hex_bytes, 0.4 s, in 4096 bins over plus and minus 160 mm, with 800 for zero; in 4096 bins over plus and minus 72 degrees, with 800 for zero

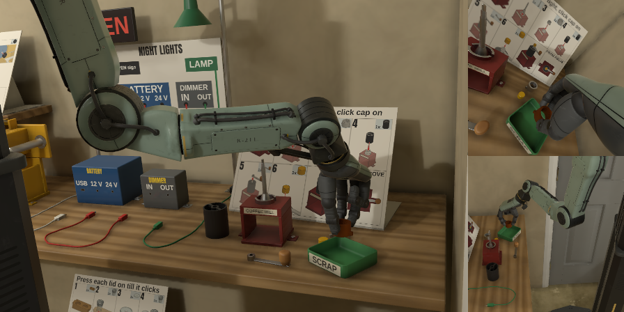R 184 402 948, -1 100 0, 61 0 79, 28, tips 19 31 148, 31 77 150, 8 79 149, -14 52 67. Camera 494, -2 25 97, 100 8 0

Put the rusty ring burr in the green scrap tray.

7FE801831800800800E2E800800800800800800800800800800800800
